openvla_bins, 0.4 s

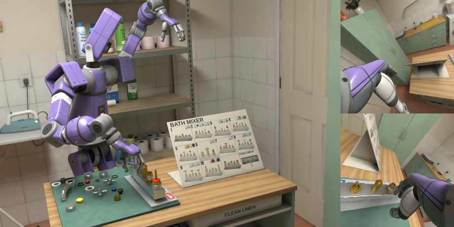R -153 227 1486, 6 97 23, 98 -2 -19, 36, tips 15 21 124, 24 72 126, 6 72 126, -10 40 65. L 8 -400 1973, 6 97 24, -84 -8 54, 96, tips 15 12 123, 21 -106 124, 4 -106 125, -13 -107 122. Base. Camera 704, -7 -97 -24

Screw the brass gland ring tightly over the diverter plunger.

81 174 130 128 128 128 97 128 128 128 128 128 127 128 128 128 128 128 128 128 128 128 128 128 128 255 128 128 128 128 128 128 128 128 128 128 128 128 128 128 128
